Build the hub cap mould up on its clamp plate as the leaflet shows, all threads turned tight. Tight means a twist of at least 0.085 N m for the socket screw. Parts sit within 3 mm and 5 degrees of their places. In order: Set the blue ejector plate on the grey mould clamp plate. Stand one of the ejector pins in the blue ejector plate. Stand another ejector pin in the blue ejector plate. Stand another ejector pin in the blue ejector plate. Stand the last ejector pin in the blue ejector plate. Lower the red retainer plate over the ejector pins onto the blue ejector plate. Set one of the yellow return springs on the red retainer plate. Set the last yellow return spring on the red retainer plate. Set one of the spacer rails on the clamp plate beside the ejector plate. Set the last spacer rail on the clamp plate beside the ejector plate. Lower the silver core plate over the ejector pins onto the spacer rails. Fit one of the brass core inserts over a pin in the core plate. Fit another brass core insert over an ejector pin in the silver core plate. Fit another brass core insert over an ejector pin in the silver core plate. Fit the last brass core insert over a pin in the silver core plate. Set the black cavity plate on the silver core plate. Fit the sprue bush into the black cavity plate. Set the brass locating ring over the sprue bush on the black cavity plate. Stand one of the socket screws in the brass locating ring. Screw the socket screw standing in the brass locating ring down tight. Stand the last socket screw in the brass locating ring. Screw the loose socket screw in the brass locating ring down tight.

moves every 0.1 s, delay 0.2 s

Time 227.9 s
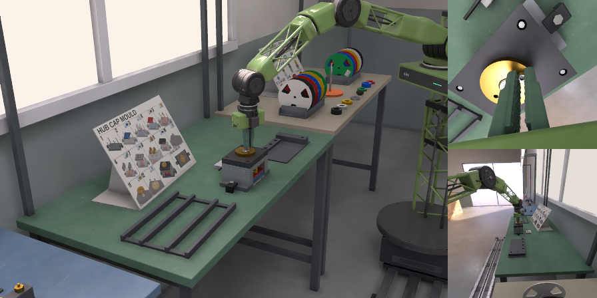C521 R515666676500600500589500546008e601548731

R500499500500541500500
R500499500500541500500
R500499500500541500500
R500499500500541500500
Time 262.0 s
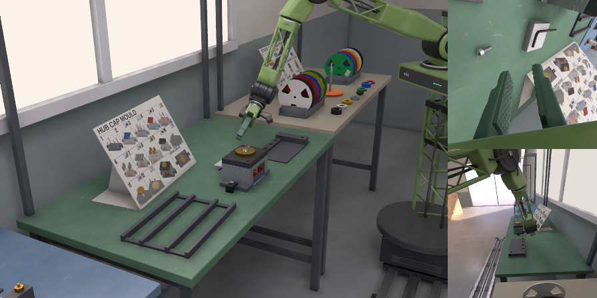C521 R506675726454561435519436426026e585532780

R501508505509473523500
R502510505509473523500
R502510503508473523500
R503510501507473524500
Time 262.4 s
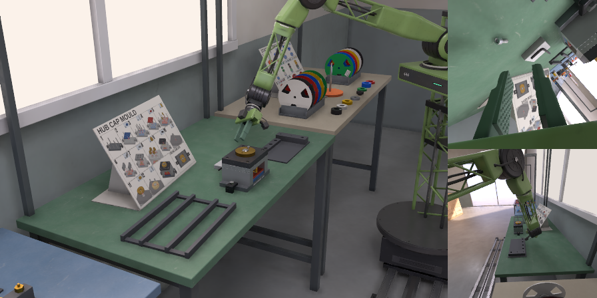C521 R507679729462558428566461435026e581539786

R502511501506475523500
R501507501503485514500
R500501500501495505500
hold
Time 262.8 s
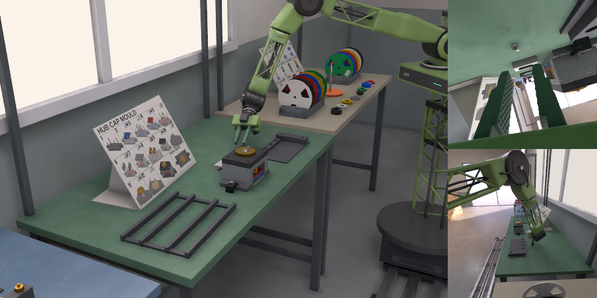C521 R508683730473555421594496465026e578546790

hold
R500507497500501499496
R499513494500502499491
R498516492
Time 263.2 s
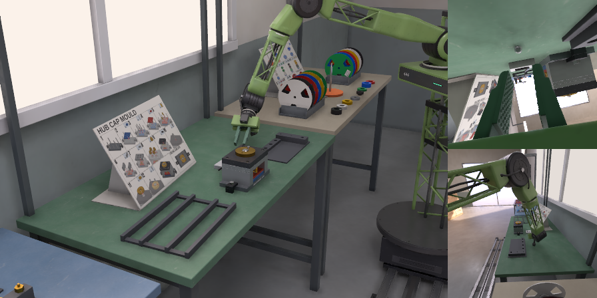C521 R508684730474554420595501469026e578547790

R497513492500501500500
R497509494
R498507495
hold
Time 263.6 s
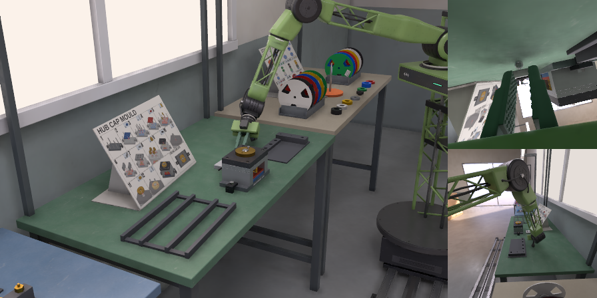C521 R507689727473555421595500468017e577552787

hold
R500500500500500500483
hold
hold
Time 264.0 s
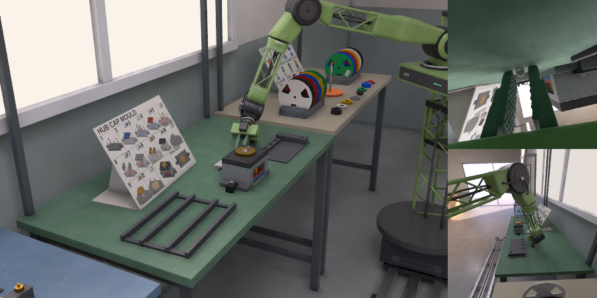C521 R507691725473555421595500467017e576554786

hold
hold
hold
R499487500500507498500
R497475499501515496500
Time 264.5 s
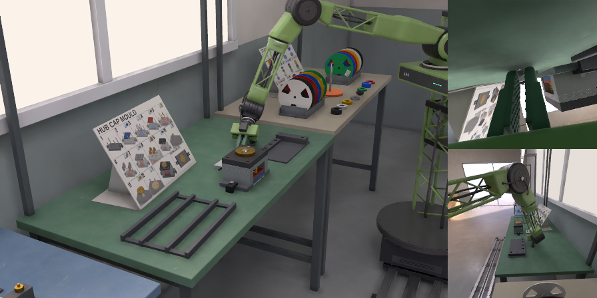C521 R507691725473555421595500467009e576554786

R495470495503523493500
R494474491504529491500
R494476487503531490500
R496477485502531490500
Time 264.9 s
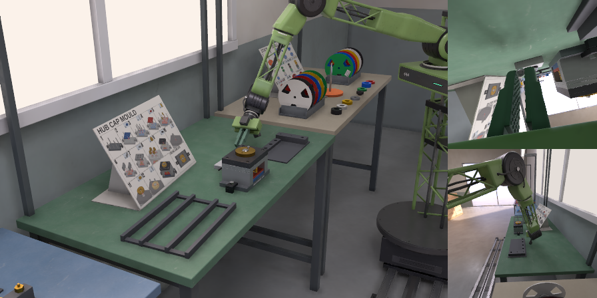C521 R505683724461558428586495449009e581543782

R496481483500529489500
R497483480499528489500
R498485479497527489500
R499487479495526488500
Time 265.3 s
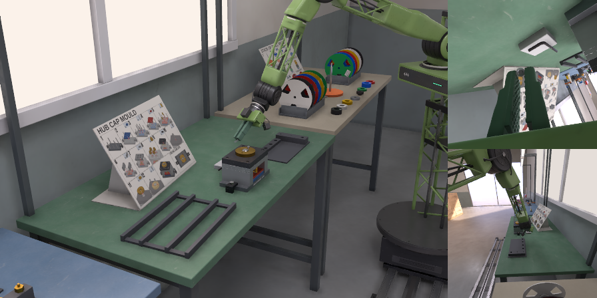C521 R503673718444567451554485417009e590529768

R499489479495523488500
R500490476499515486500
R502491474504507483500
R503492473506505481500
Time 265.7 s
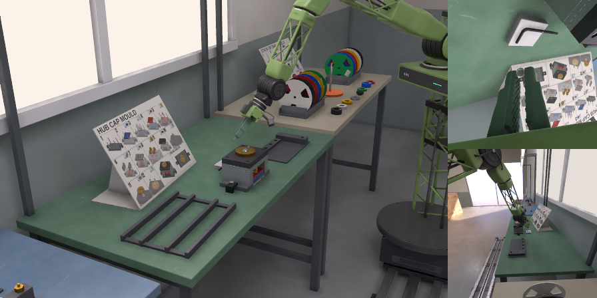C521 R503667709441575469516473405009e598524756

R505492471502510478500
R506492468497517476500
R505492469495521475500
R505494469494522475500
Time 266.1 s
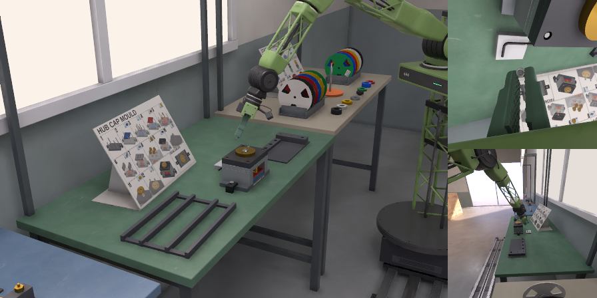C521 R504664697461590479496476403009e601525748

R505495467494522475500
R506495466494521475500
R506496465494520475500
R505498466494518475500
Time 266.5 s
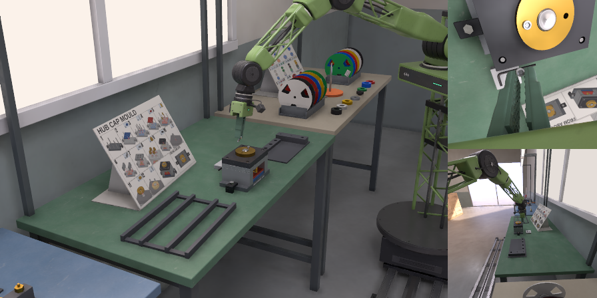C521 R506661683490597480456477413009e598537743

R504504470495514477500
R503509476496511480500
R503509484497507486500
R502505493498503494500
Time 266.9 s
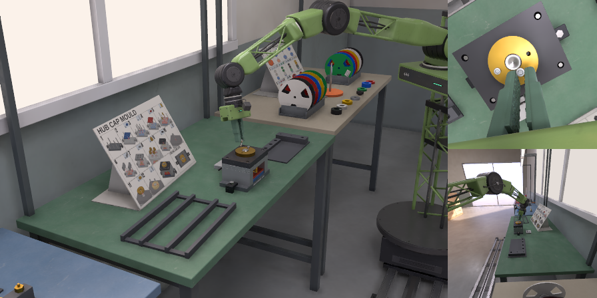C521 R508659670515595473431490428009e592561739

hold
hold
hold
hold
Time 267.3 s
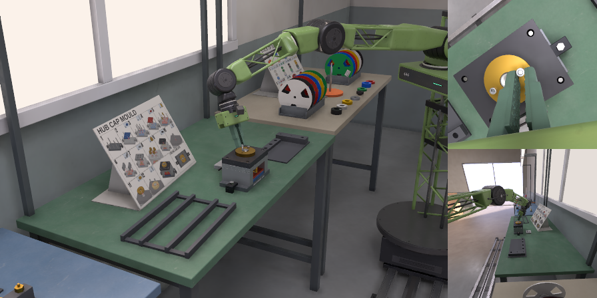C521 R510661664528590468424500435009e590574739

R500501500
R499503500499500500500
R499505500499500501500
R499505501
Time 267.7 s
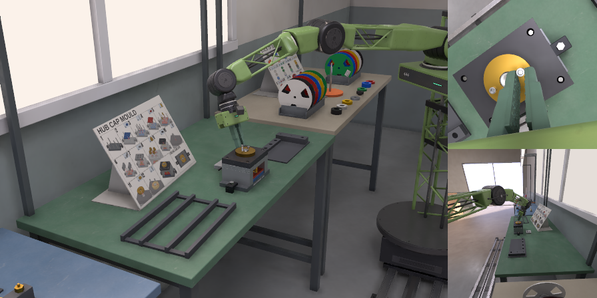C521 R510662664528591468424500435009e590574739

R500504500
R500505500
R500504500
R500502500
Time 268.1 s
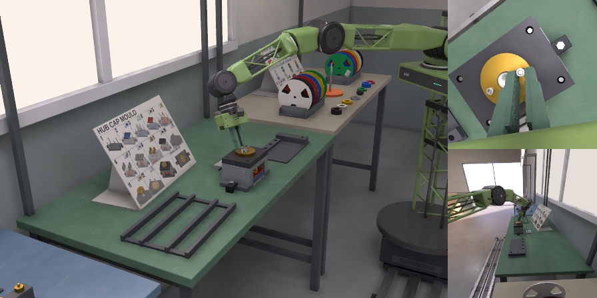C521 R509664665527590467424498435009e590575739

hold
hold
hold
R500500500500500500510
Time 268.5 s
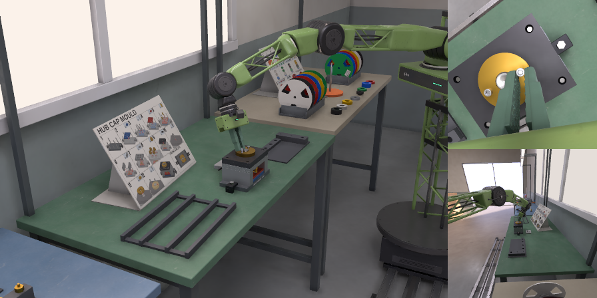C521 R509665665527590467424498435009e590575739

R500500500500500500508
hold
hold
R500500500506500504500
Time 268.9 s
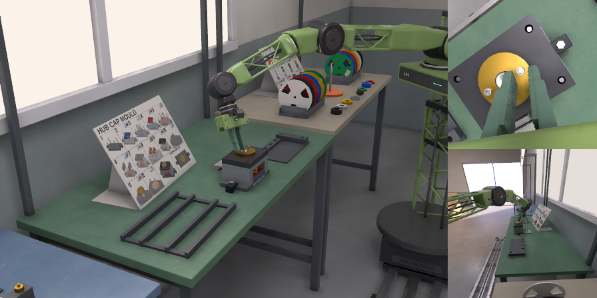C521 R509665665527590467424498435016e590575739

R500499501517501513500
R501498500523498519500
R501497500521491519500
R499502500514482514500
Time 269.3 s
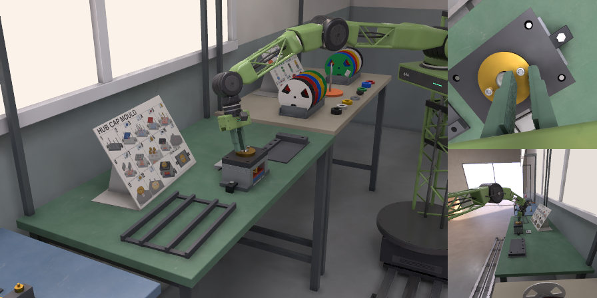C521 R509665665516597481424500435017e593571735

R499502500507472508500
R500500500502465503500
R500501500501463501500
R500502500500463500500
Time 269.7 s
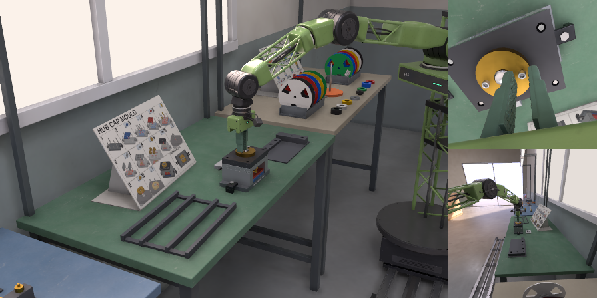C521 R509665665500600500449500414017e599564726

R500502500500463500500
R499501501500463500500
R500501500500463500500
R500501500500471500500
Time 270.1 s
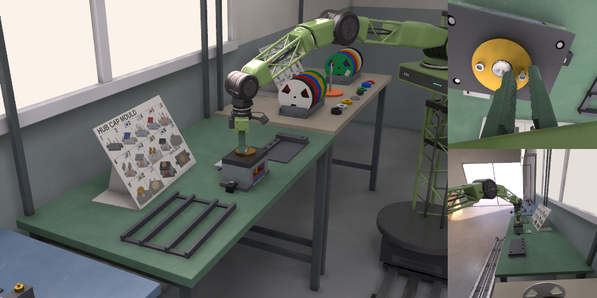C521 R509665665500600500503500400017e600564726

R500501500500485500500
hold
hold
hold
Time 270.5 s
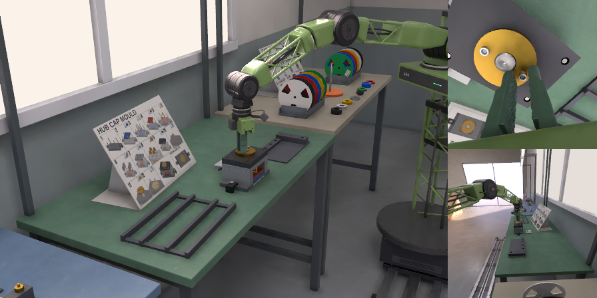C521 R509666665500600500537500407017e599565726

R500499500500500500483
R500500500500503500500
R500500500500518500500
R500500500500533500500
R500500500500540500500
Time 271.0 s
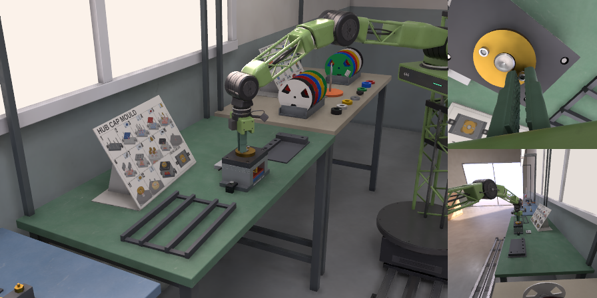C521 R509666665500600500532500405008e599565726

R500500500500541500500
R500500500500541500500
R500500500500541500500
R500500500500541500500
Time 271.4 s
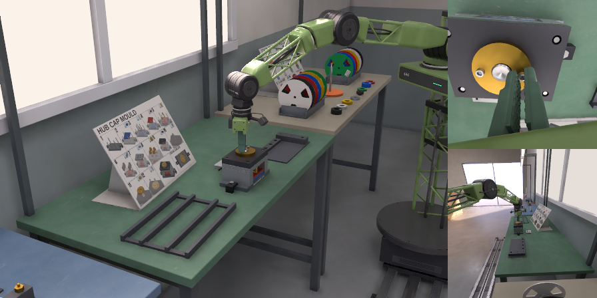C521 R509666665500600500473500404008e599565726

R500500500500542500500
R500500500500542500500
R500500500501541500500
R500500500501541500500
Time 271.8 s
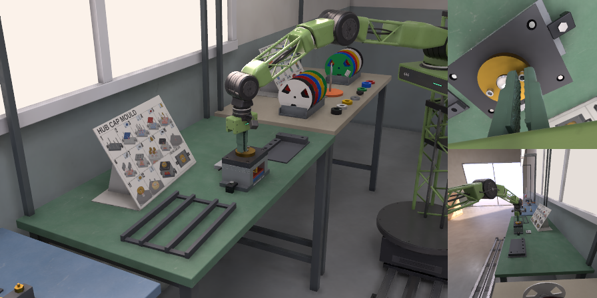C521 R509666665500600500422500438008e599564726

R500500500500541500500
R500500500500541500500
R499500500500541500500
R499500500500541500500
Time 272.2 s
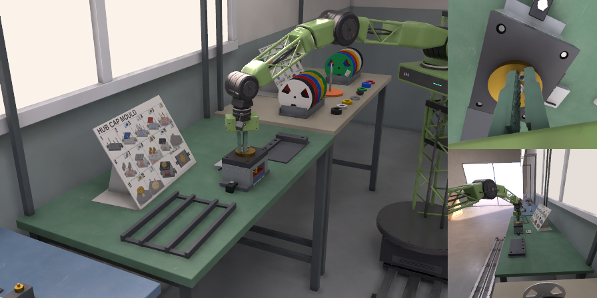C521 R509666665500600500400500494008e600565726

R499500500500542500500
R500500499500542501500
R499500500500541501500
R499500500500541500500
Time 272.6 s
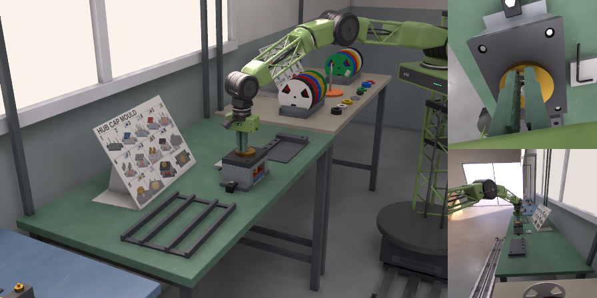C521 R509666665501600500416500554008e599565726

R499499500500541500500
R500499500500541500500
R500499500500542500500
R499499500500542500500
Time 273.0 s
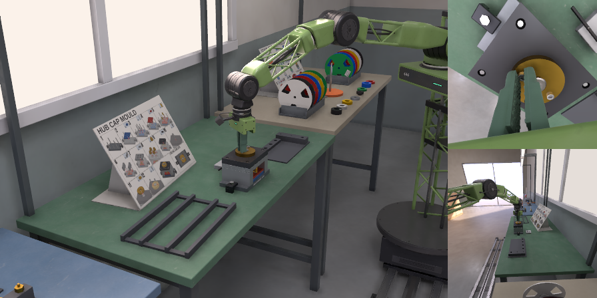C521 R509666665500600500463500593008e599565726

R499499500500541500500
R500499500500541500500
R500499500500541501500
R500499500500541500500
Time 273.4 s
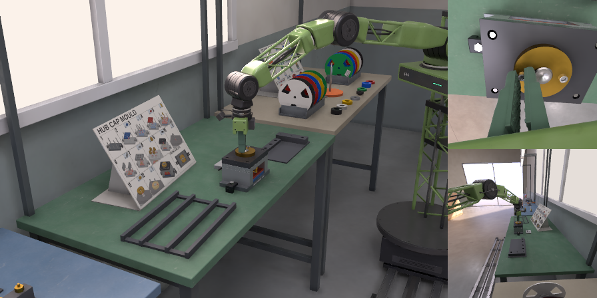C521 R509666665501600500524500597008e599565726

R500499500500541500500
R500499501500542500500
R500499500501542500500
R500499501501541500500
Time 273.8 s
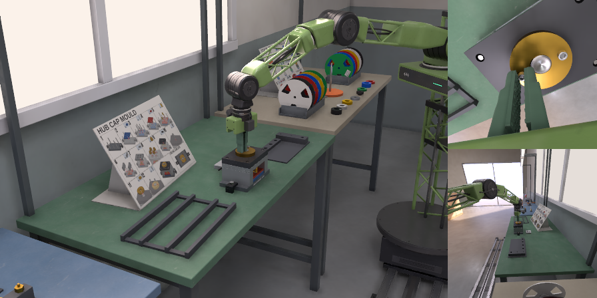C521 R509666665500600500576500565008e599564726

R500499500500541500500
R500499500500541500500
R500499500500541500500
R500499500500541500500
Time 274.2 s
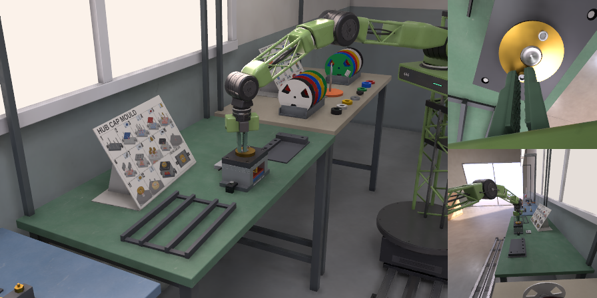C521 R509666665500600500600500508008e599565726

R500499501500542500500
R500499501500542500500
R500499500500532500510
R500499500501515500507
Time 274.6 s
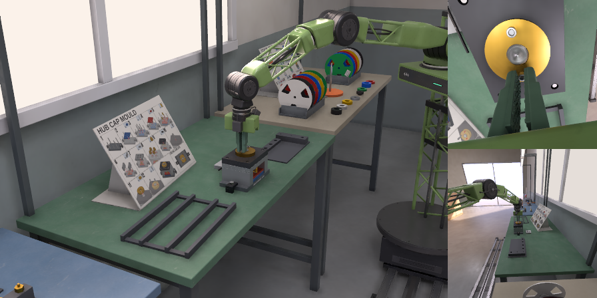C521 R509666665500600500585500448008e599565726

hold
R500501500500500500500
hold
hold
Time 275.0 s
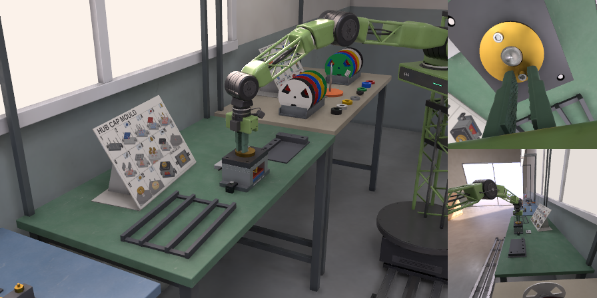C521 R509666665500600500573500431015e599565726

hold
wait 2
R501500500500483500500
R501500500500466500500
R500500500500459500500
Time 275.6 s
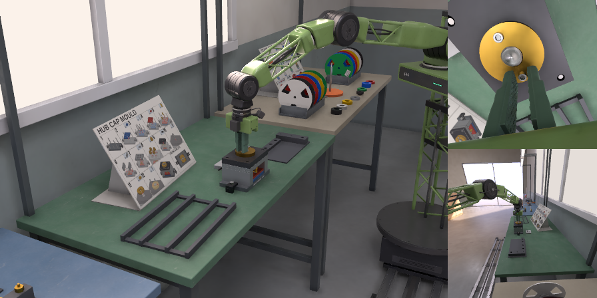C521 R509666665500600500575500434015e599565726

R500500500500459500500
R500500500500459500500
R500499500500459500500
R500500500500459500500
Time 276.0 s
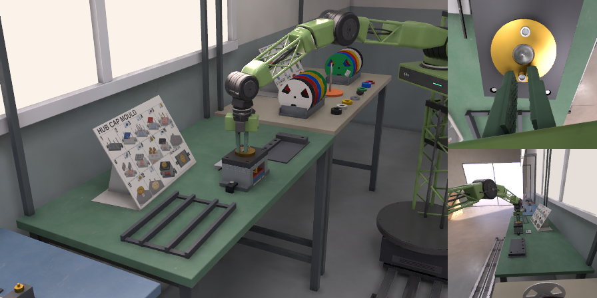C521 R509666665500600500599500488015e600565726

R500501500500459499500
R500500500500459499500
R500501500500459500500
R500499500500459500500
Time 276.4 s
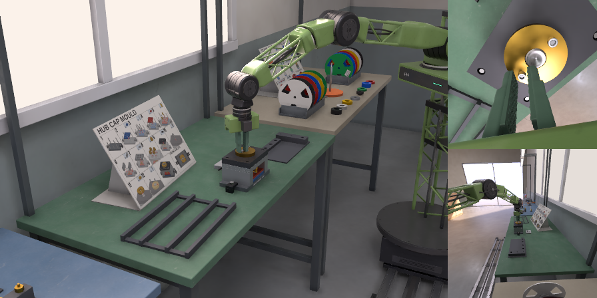C521 R509666665501600500588499548015e600565726

R500499500500459500500
R500501500500459500500
R500500500499459500500
R500500500500459500500
